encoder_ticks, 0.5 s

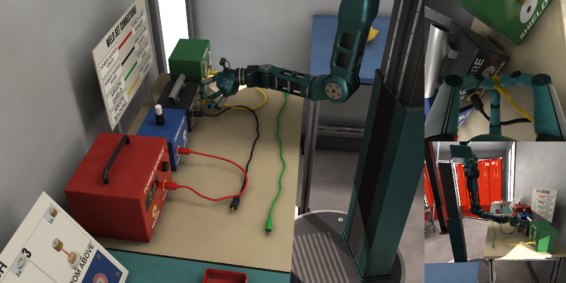R joints 45 -4 89 89 -28 88, 477 -248 54, 69 -20 -70, -67 19 -71, 14, tips 0 -11 135, 16 9 136, -15 9 135. Torso joints 789. Base. Camera 543 1099 943, -5 -78 -62, -99 10 -5
2555,2002,3065,3062,1724,3054,14,0,-11,135,16,9,136,-15,9,135,789,0,0,2048

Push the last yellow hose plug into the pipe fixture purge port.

2555,2003,3063,3066,1724,3049,0,0,-7,131,4,3,129,-5,3,129,789,0,0,2048
